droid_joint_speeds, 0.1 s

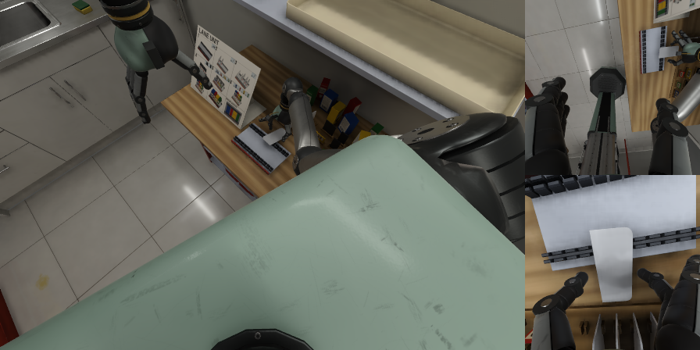R joints 26 4 35 61 -15 -95 -26, 550 -383 48, -6 25 -97, 99 16 -2, 72, tips 0 -46 145, 23 102 130, 0 44 147, -23 102 129. L joints 130 3 -110 92 -71 39 -91, 485 -40 503, 0 0 -100, 0 -100 0, 126, tips 0 76 145, 23 -74 147, 0 -74 147, -23 -74 147. Torso joints 917. Base. Head -31 66. Camera 107 -33 820, 35 -21 -91, -52 -86 0

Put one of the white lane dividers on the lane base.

[0.03, 0.07, -0.03, -0.25, 0.02, 0.19, -0.01, 0.43, 0.000, 0.000, 0.000, 0.000, 0.000, 0.000, 0.000, 0.000, 0.000, 0.000, 0.000, 0.000, 0.00, 0.00, 0.00, 0.00, 0.00, 0.00, 0.00, 0.00, 0.000, 0.000, 0.000, 0.000, 0.000, 0.000, 0.000, 0.000, 0.000, 0.000, 0.000, 0.000, 0.000, 0.000, 0.000, 0.00, 0.00, 0.00]
